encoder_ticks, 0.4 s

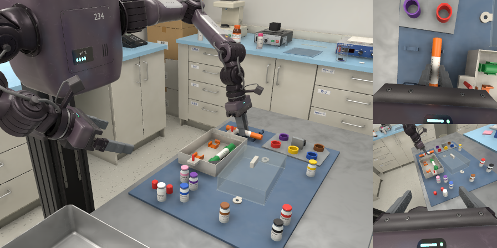R joints -19 59 23 137 -67 20 -120, 351 -142 1073, 19 84 -51, 95 -28 -11, 110. L joints 98 88 -124 112 -49 -15 -72, 421 409 881, 30 0 -96, -1 -100 0, 19. Torso joints 778. Base. Camera 868 -600 1420, -52 74 -43, 82 57 0
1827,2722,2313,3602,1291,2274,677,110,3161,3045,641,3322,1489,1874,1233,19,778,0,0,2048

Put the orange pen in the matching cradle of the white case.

1828,2722,2312,3601,1291,2274,677,110,3206,3073,710,3379,1359,1865,1351,14,778,0,0,2048
